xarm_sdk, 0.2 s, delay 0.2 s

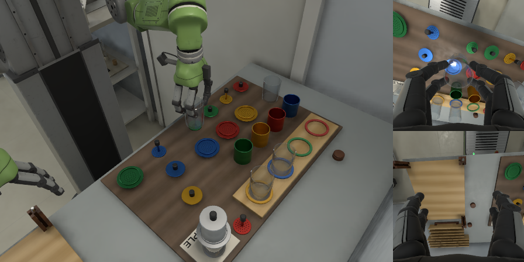R 343 -305 214, 0 0 -100, 0 100 0, 126, tips 18 -74 147, 18 74 147, -18 74 147, -18 -74 147. L 333 155 146, 0 -1 -100, -28 96 -1, 38, tips 19 28 146, 18 -27 145, -18 -27 146, -18 27 146. Base. Camera 786 -260 702, -50 46 -73, 72 70 -5
right.set_servo_cartesian([342.8, -304.8, 214.3, 180.0, 0.0, 180.0])
right.set_gripper_position(850)
right.move_thumb(18.4, -73.8, 146.7)
right.move_index(18.4, 73.7, 146.7)
right.move_middle(-18.4, 73.7, 146.7)
right.move_ring(-18.4, -73.7, 146.7)
left.set_servo_cartesian([333.5, 155.2, 146.3, -179.7, -0.2, -163.7])
left.set_gripper_position(258)
left.move_thumb(18.7, 27.6, 145.8)
left.move_index(18.4, -26.7, 145.3)
left.move_middle(-18.4, -26.8, 145.5)
left.move_ring(-18.4, 26.7, 145.9)
base.move(0.0, 0.0, 0.0)

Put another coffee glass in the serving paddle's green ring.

right.set_servo_cartesian([343.7, -304.7, 214.0, 180.0, -0.1, 180.0])
left.set_servo_cartesian([417.3, 210.3, 146.7, -180.0, 0.0, -163.7])
left.set_gripper_position(157)
left.move_thumb(18.9, 15.7, 142.2)
left.move_index(18.4, -10.0, 140.1)
left.move_middle(-18.4, -9.0, 140.1)
left.move_ring(-18.4, 8.8, 140.4)
base.move(0.1, 0.0, 0.0)
